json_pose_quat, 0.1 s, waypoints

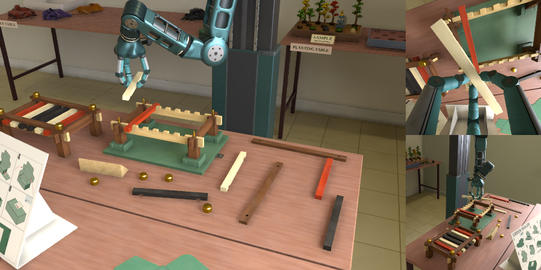R 227 -284 991, 2 -3 -100, 69 72 -1, 20, tips 0 -17 150, 20 11 153, -13 8 150. Base. Camera 1303 400 1466, -82 -33 -47, -37 93 0
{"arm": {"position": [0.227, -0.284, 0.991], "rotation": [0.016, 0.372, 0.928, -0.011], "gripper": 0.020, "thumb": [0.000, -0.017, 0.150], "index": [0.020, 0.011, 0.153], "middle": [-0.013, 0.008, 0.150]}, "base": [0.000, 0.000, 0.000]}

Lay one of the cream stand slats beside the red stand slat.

{"arm": {"position": [0.182, -0.258, 0.930], "rotation": [0.004, 0.481, 0.876, -0.002], "gripper": 0.006, "thumb": [0.000, -0.013, 0.148], "index": [0.006, 0.003, 0.146], "middle": [-0.006, 0.003, 0.146]}}
